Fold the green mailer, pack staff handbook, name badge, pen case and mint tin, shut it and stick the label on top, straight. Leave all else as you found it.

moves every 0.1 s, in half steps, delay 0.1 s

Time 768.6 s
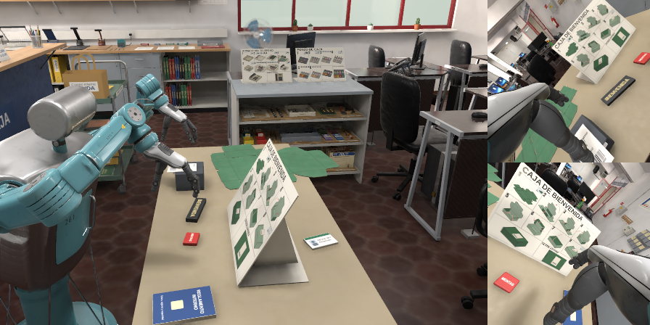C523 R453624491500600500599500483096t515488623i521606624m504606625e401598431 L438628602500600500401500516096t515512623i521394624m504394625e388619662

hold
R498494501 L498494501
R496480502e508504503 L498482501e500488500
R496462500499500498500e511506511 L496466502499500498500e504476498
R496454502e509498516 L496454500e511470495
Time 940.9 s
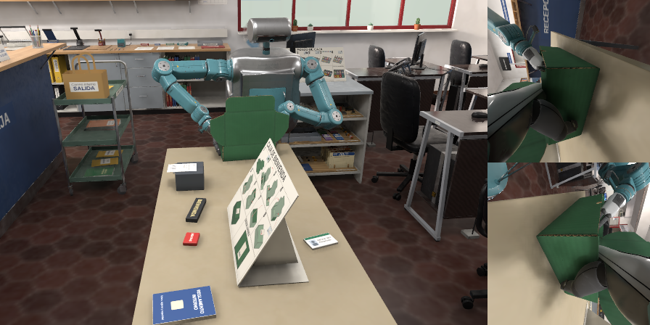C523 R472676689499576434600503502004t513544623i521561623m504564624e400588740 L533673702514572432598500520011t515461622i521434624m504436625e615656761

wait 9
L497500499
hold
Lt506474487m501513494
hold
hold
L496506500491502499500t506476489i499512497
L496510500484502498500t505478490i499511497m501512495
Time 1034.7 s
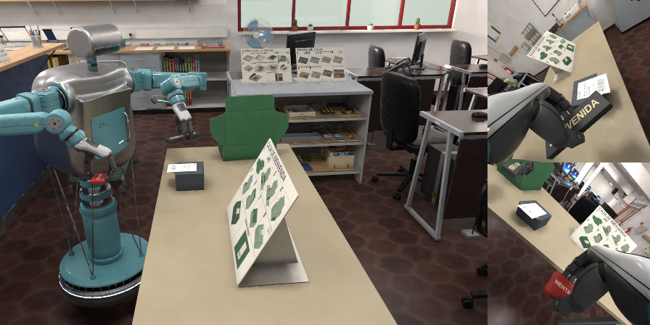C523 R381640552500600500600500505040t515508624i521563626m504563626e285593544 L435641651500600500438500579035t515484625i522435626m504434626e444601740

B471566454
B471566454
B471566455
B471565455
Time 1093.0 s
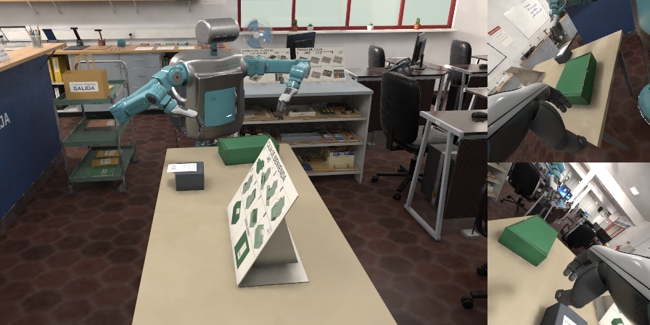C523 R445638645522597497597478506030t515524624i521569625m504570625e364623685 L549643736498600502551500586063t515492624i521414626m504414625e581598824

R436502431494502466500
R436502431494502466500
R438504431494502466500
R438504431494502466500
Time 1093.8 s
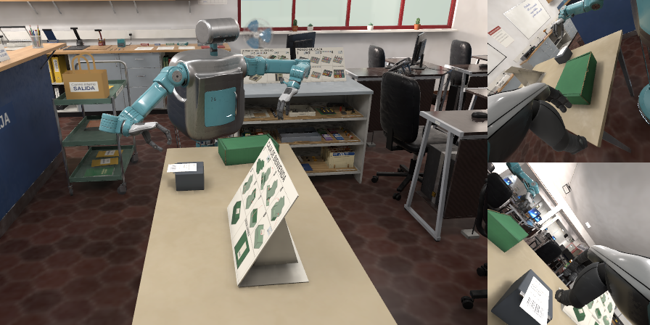C523 R420639616564576489577437507030t515524624i521569625m504570625e371633686 L549643736498600502551500586063t515492624i521414626m504414625e581598824

R495498489500500500500
hold
hold
R509534501
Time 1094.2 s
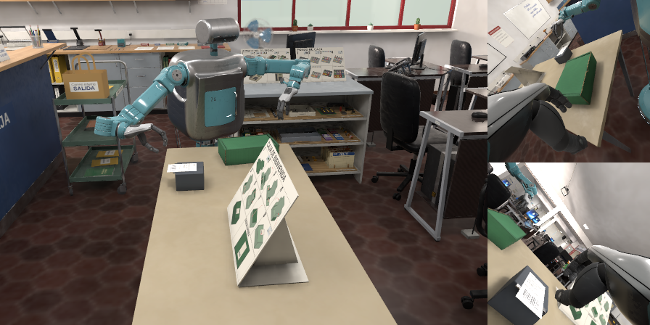C523 R418639614565575489576436507030t515524624i521569625m504570625e373630682 L549643736498600502551499586063t515492624i521414626m504414625e581598824

R516570502
R520588502
R522582501
R529564503
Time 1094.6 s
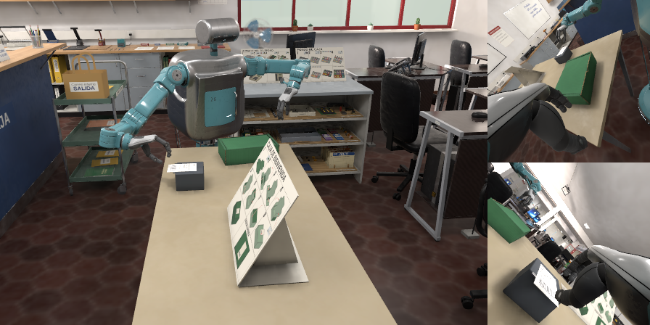C523 R421653614565575489576436507030t515524624i521569625m504570625e375635683 L549643736498600502551499586063t515492624i521414626m504414625e581598824

R536542504
R536520504
R532508504e504508505
R518500501
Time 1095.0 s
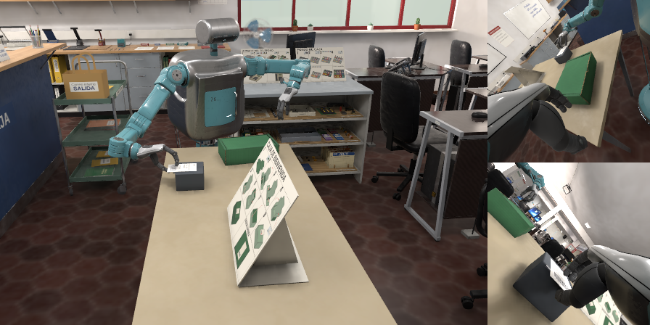C523 R429660615565576489576436507030t515524624i521569625m504570625e380639684 L549643736498600502551499586063t515492624i521414626m504414625e581598824

R506500500
hold
R500500500
hold
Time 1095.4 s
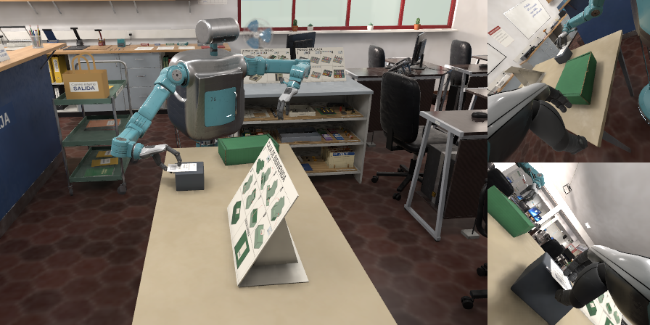C523 R430661615564576489576436507030t515524624i521569625m504570625e380640685 L549643736498600502551499586063t515492624i521414626m504414625e581598824

Rt500505500i500497500m500496500
R498498501
R496496500i500496500m500496500
R496496500t500504500i500496500m500496500
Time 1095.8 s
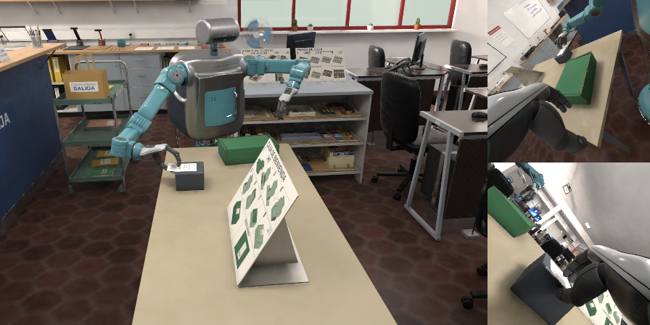C523 R430660615565576489576436507023t515528624i521567625m504566625e380640685 L549643736498600502551499586063t515492624i521414626m504414625e581598824

R496496500t500504500m500496500
R496498500i500496500m500495500
R496500500t500504500i500496500m500495500
R496502500t500504500m500495500
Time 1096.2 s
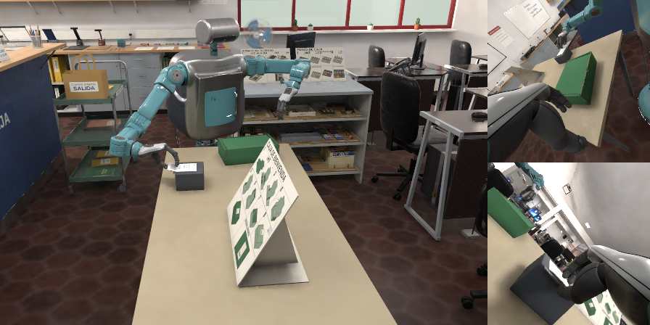C523 R429660615564576489576436507015t515532624i521563625m504561625e379639685 L549643736498600502551499586063t515492624i521414626m504414625e581598824

R496500500i500496500m500495500
R495500498t500504500i501496500m500495500
R496500500t500504500i501496500m500495500
R496500500t500504500i500496500m500495500
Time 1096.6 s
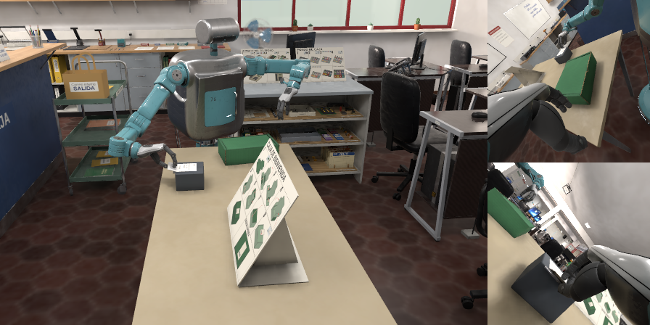C523 R428660615565576489576436507005t516537624i521558625m504555625e379639684 L549643736498600502551499586063t515492624i521414626m504414625e581598824

Rt500504500i500496500m501500500
Rt499500500
R503488501t501512496i499492497m501493497
R512466502t503524489i498484493m500488495
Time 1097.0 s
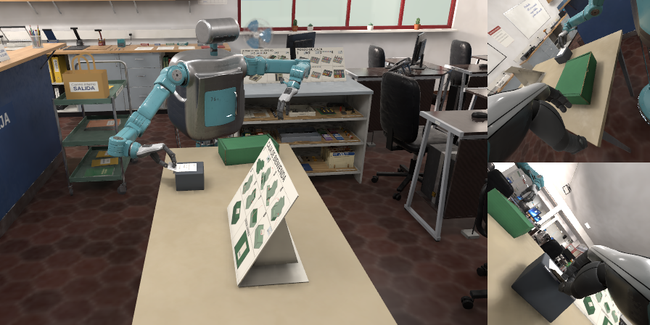C523 R428659615565575489576436507002t515538625i522556626m505555626e379639684 L549643736498600502551499586063t515492624i521414626m504414625e581598824

R518450501t505533482i498479489m500486493
R522446501
R525448503m502487493
R525448503t504530484i498480490
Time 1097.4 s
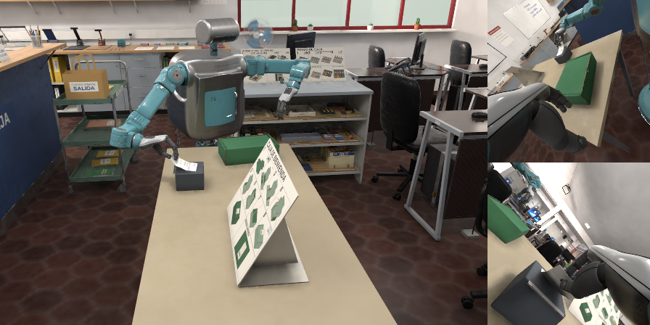C523 R432650615564576489577436507000t516543623i521553624m501551625e378638684 L549643736498600502551499586063t515492624i521414626m504414625e581598824

R522446501t504529484
R518446501t503529484
R512444502
R503444501
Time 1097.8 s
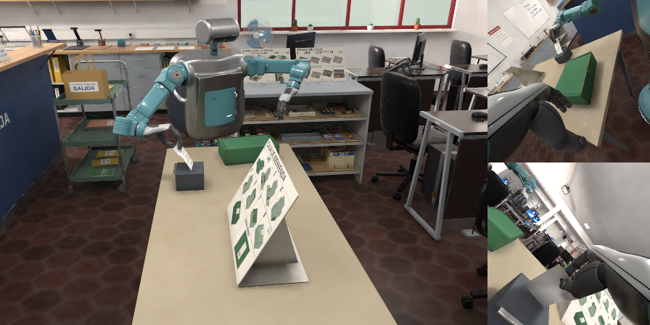C523 R436638615564576489577436507000t516543623i522552625m501551625e377636683 L549643736498600502551499586063t515492624i521414626m504414625e581598824

R494444500
R488444498499500498500
R490454498e488476492
R496478500
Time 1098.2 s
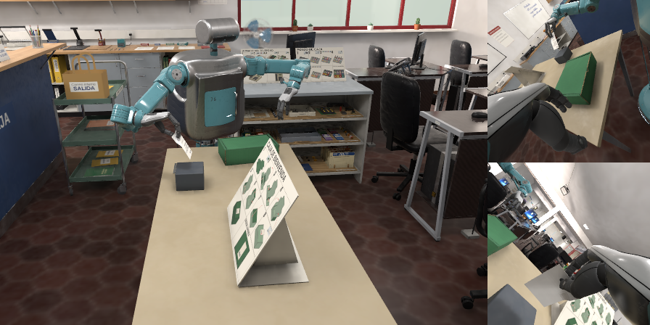C523 R435627615565575489576436507000t516543623i522552625m501551625e376631681 L549643736498600502551499586063t515492624i521414626m504414625e581598824

hold
hold
R500500500
B500501499
B497503492
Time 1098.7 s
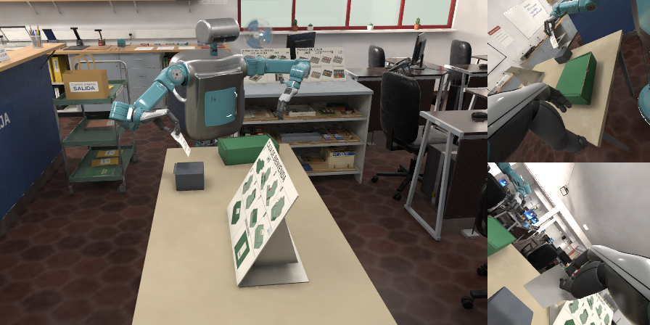C523 R434625615565575489576436507000t516543623i522552625m501551625e375630680 L549643736498600502551499586063t515492624i521414626m504414625e581598824

Rt501529485i497480489m504487493 B492507480
B486513465
B481518452
B478523441
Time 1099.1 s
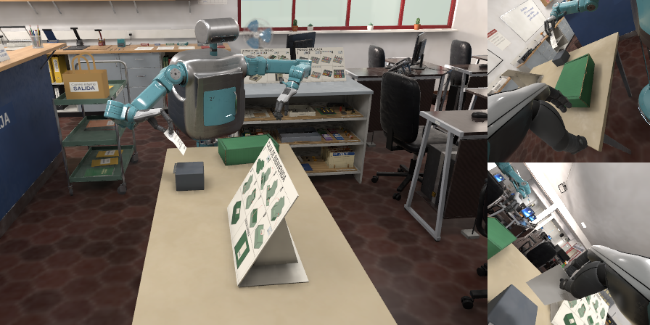C523 R425625620564575485576436503000t516543623i521552625m501551625e369630689 L546643734498600502556499583063t515492624i521414626m504414625e583598820

B475526434
B474527429
B473527428
B474527429
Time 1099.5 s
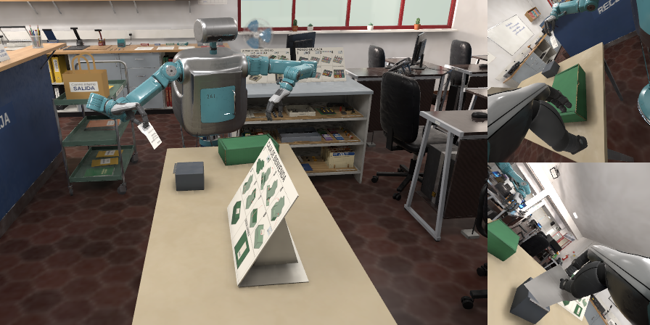C523 R394625643560575473575435488000t516543623i521552624m501551625e353630720 L536643731498600503571499571063t515492624i521414626m504414625e589598808

B476525435
B479522443
B483518453
B487513466
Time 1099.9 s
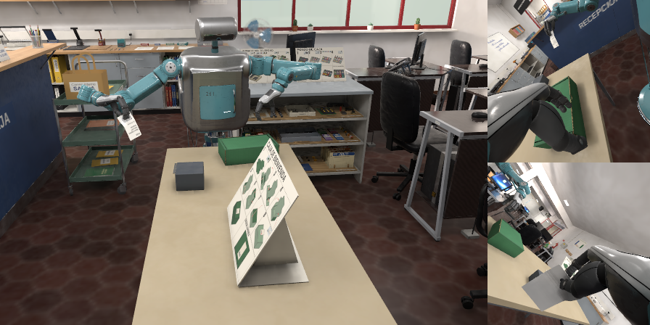C523 R369625671553575461572435473000t516543623i521552624m501551625e344630755 L525643729499600503583499555063t515492624i521414626m504414625e592598794

B493507481
hold
Rt500529484i498479489m504486492
hold
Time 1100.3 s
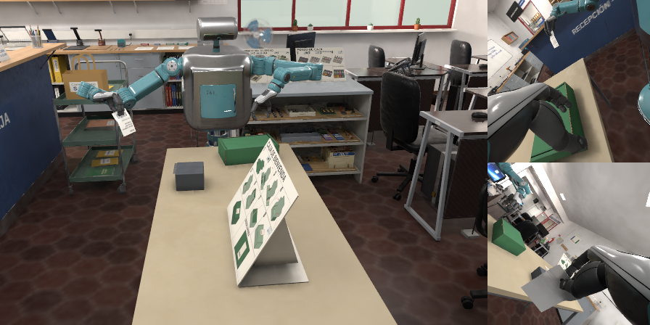C523 R361625682551575458570435468000t516543623i521552624m501551625e342630768 L521643729499600503587499549063t515492624i521414626m504414625e593598789

hold
hold
Rm502487492
hold
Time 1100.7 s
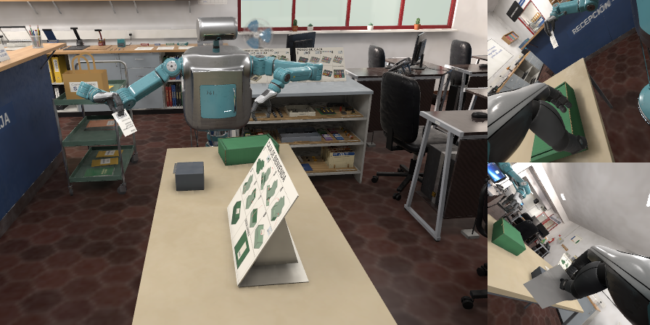C523 R362625681551575458570436469000t515543623i521552625m503551625e342630767 L521643729499600503587499549063t515492624i521414626m504414625e593598789

hold
R545500503500508500500m500489494 L518498466503500501500t500494500i500503500m500505500
R590502508497516499500 L537498432i500504500
R612504509495518498500 L545498416504500500500i500504500m500505500
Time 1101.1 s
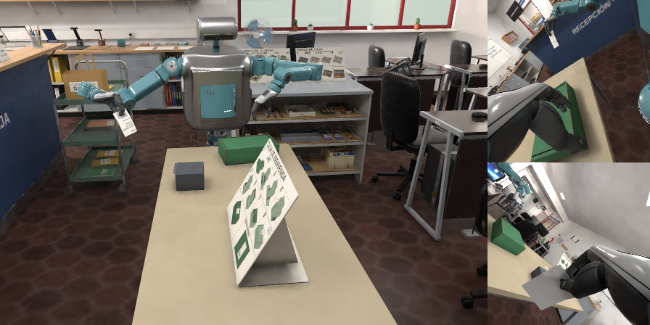C523 R364625682550575457569436467000t515543623i521552624m507551625e343631768 L522643726499600503587499549061t515491624i521415626m504415625e592599788

R610500510495518498500 L545498416504500500500t500496500i500505500m500505500
R609500511497518497500 L542496415504500500500t500496500i500504500m500505500
R611500512497518497500 L543498417t500496500i500505500m500505500
R613500511497518497500 L543496417502500499500t500496500i500505500m500505500e465494443
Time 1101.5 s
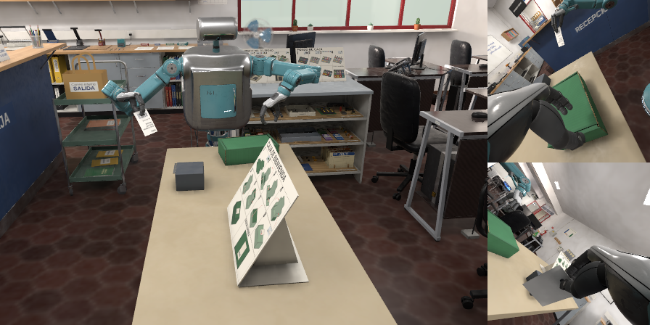C523 R387625683544574449564434460000t515543623i521552624m509552626e347641776 L532642709498600507587498549049t515485624i521421626m504422625e587600778

R612500509495518498500 L545496416503500501500t500496500i500506500m500505500e459490439
R610502510495518498500 L545496416i500506500m500505500
R610502510497518497500t502529484i498481489m496488493e562548476 L541498422502498499500t500497500i500506500m500505500
R613498511496520495500e591560468 L527498450t500497500i500506500m500505500
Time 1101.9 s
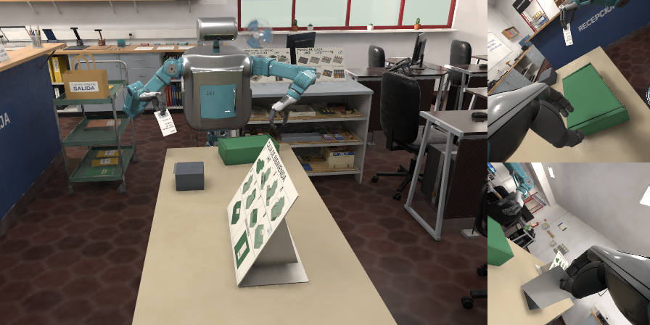C523 R410626685537572441557433453000t515543623i521552624m509552626e351646776 L541642691497599510587498549038t515480624i521427626m504428625e578599765

R612498509494520496500e612562466 Lt500496500i500506500m500505500
R610498510495518498500t503529485m503487492e623556468 Li500506500m500505500
R610500508496518500500 Lt500496500i500506500m500505500
R610500508496520500500 Lt500496500i500506500m500505500
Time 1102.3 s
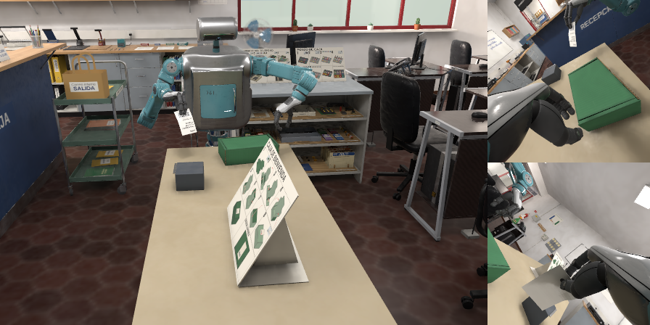C523 R434626686530570435549430448000t515543623i521552624m503552626e373658769 L544641685497599510587498549027t516477624i521435626m504434625e573598760

R608500509496520500500e610520484 Lt500496500i500507500m500505500
R609498511497518499500e583502476 Lt499496500i500507500m500505500
R608500509497518497500e569490469 Lt499496500i500507499m500505500
R610500508495520498500e570484464 Lt500496500i500507499m500505500
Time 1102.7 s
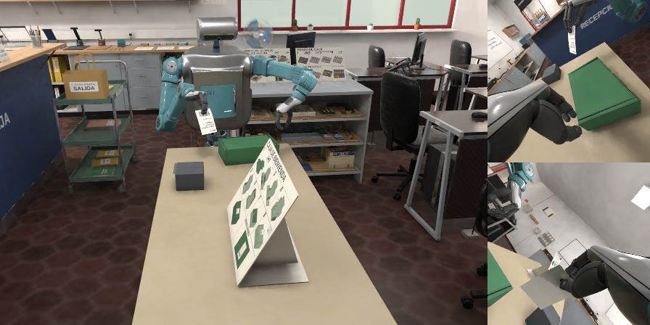C523 R456625688521568430541429443000t516543623i522552624m508552625e396663765 L544641685497599510587497549016t515473624i521443626m504440626e573598760

R610502508496520500500e569476458 Lt500495500m500506500
R610500508496518500500e571466453 Lt500495500m500506500
R610500508495516498500e572458450 Lt500495500
R610504510497516497500e573450452 Lt500495500
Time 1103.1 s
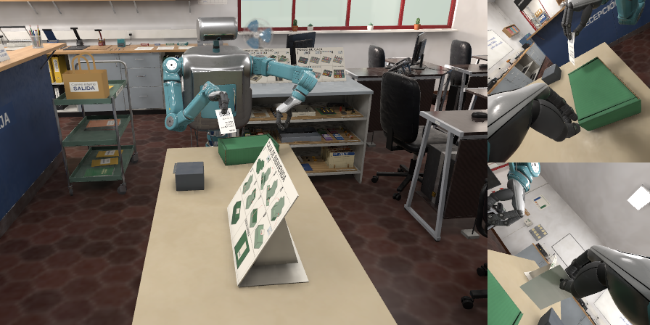C523 R479625689512566425532426440000t516543623i522552624m508552625e411658756 L544641685497599510587497549004t515467624i521449625m504447626e573598760

R604514510497514499500e568444454 Lt500495500
R581540507t503529484i498481490e538454462 Lt500495500
R554562504e509470470 Lt500495500
R524548501e497484484 Li500499500m500501500
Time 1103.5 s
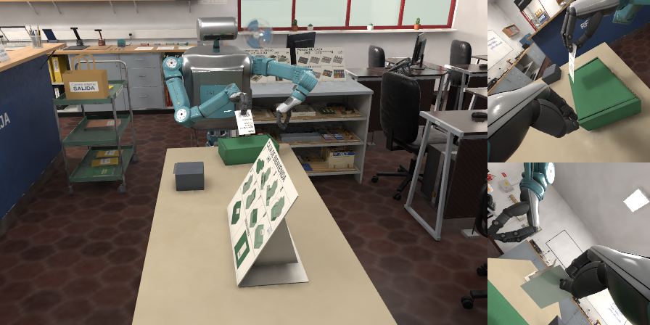C523 R500629691505563423525424440000t516543623i521552624m508552625e425648747 L544641685497599510587498549000t515462624i521449625m504449626e573598760

R506520500e497494493 Lt501491497i500506498m500503498
Rt503529485m497486492 Lt502480491i499515494m500507496
R500500500 Lt503477489i498517493m501508496
Lt502486494i498511495m501504498
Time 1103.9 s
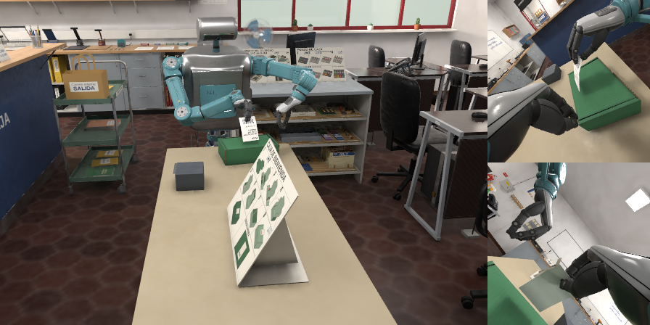C523 R503635691505564423525425439000t516543623i521552624m507552625e424646745 L544641685497599510587498549000t515457624i522450625m504451624e573598760

Rt505529485m501487493 Lt501495498i497504498m500501500
R500502500 L497500497t500501500i497500500m499499501
R504518494500502500500e502494495 L474504489t500501500
R506532489498504501500e502486488 L447508481m500499500
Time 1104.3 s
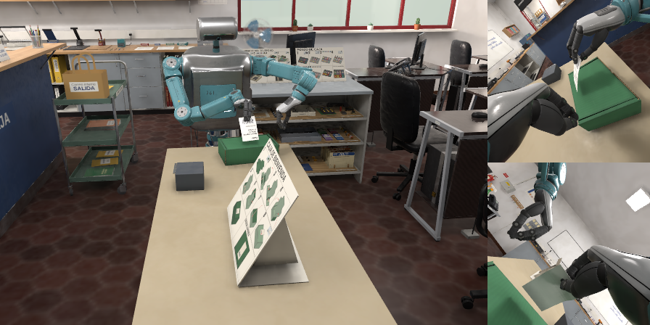C523 R503635691505564423526425439000t515543623i520552624m503551625e424646745 L544641685497599510587498549000t515457623i522449625m504452625e573598759

R503534497488504498500e496488486 L434510478i500502499
R498532512478504494500e489494489 L432510477i500502499
R495532524471502493500e487500495 L432508479
R493530529471500493500e489508505 L433508476
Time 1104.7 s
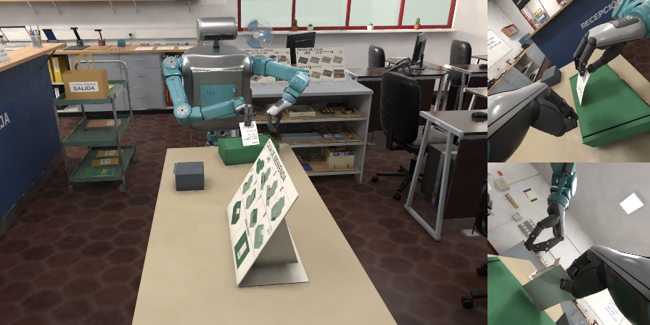C523 R504642691504557418523420445000t515543623i520552624m503551625e423644743 L531643681497599510587497549000t514458623i522449625m504451625e567599755

R493532529481500495500 L433510476
R492534527 L432510477
R492538523 L434510478
R495536519 L439508478
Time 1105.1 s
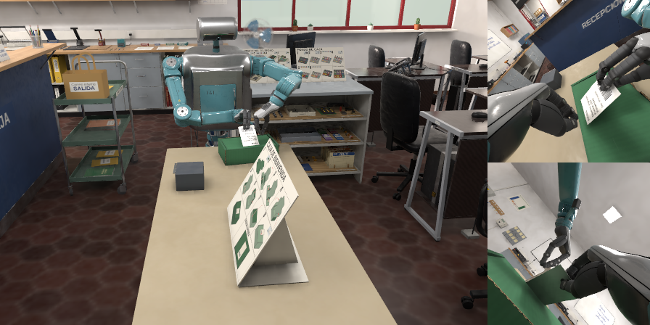C523 R503648697506544411519412457000t515543623i520552624m503551625e421646745 L517645676497599510587497549000t514458623i522449625m504451625e558600749

R498524512 L460506487
R500508504
hold
hold
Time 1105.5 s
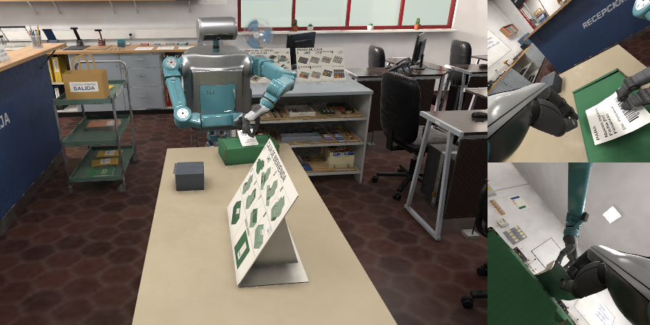C523 R502653699506545411519412457000t515543623i520552624m503551625e421649747 L509646673497599510587497549000t514458623i522449625m504451625e552600746

hold
R499500498500498500500 L497516514
R499500498500496500500 L493532529
R499500498500496500500 L492540534
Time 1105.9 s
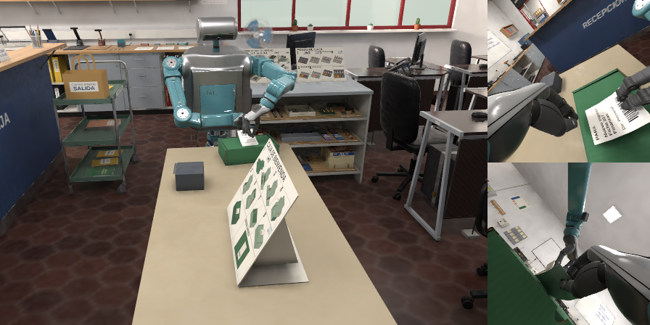C523 R502653699506545411520412457000t515543623i520552624m503551625e421649747 L508647674497599510587498549000t514458623i522449625m504451625e553601746

R500498500500496500500 L493538529
L494532518
L496526506
Rt504528485 L500524500
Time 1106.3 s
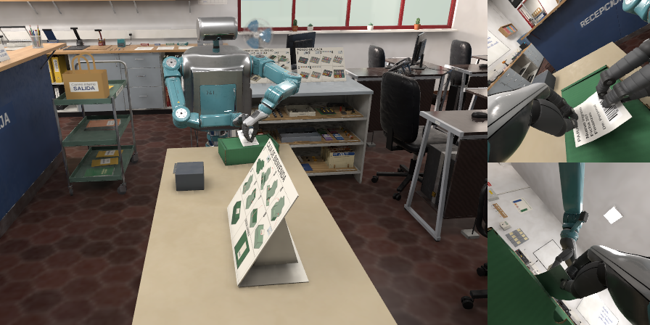C523 R502653699508545411521412458000t515543623i520552624m503551625e419649746 L507655680497599510587497549000t514458623i522449625m504451625e559606750

L500522500e497504499
L500514500
R500500500 Li500501500m500499501
Lt502486495i499509497m500503499
